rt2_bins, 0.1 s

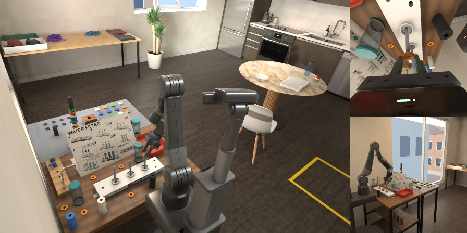R 391 9 178, 5 54 -84, -99 10 0, 33. Base. Camera -510 480 1141, 66 -50 -56, -55 -83 8

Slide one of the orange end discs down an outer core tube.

0 128 128 116 128 128 128 207 128 128 128
